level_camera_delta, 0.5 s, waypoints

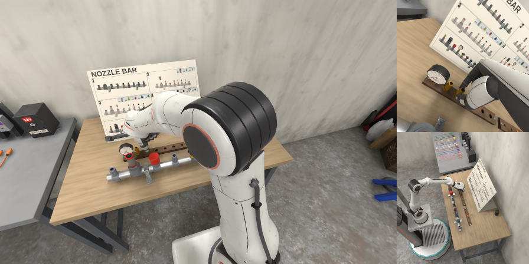R -260 623 537, 0 100 0, -28 0 96, 1, tips 21 50 176, 22 82 178, 9 62 101, -14 57 90, -30 56 81. Base. Camera 680, 0 70 72, 100 0 0

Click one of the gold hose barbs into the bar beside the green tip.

R544462503500500500499t501511497i502490497m500500493r500501493l501502495 B500500500
